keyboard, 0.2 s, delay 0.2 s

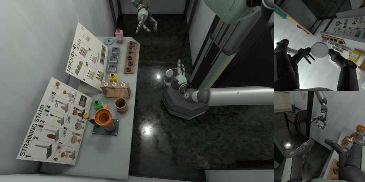R 57 674 800, 39 28 -88, -84 -29 -46, 29, tips 0 -25 145, 23 101 131, 0 23 147, -23 100 131. L 159 784 529, -33 39 86, -72 49 -49, 47, tips 0 34 145, 23 -87 140, 0 -31 147, -23 -91 139. Base. Camera 1794, -5 88 47, 100 6 0

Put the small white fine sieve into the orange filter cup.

R> d7 f2 s29 k1 L> a7 r14 w13 i8 q2 j3 x14
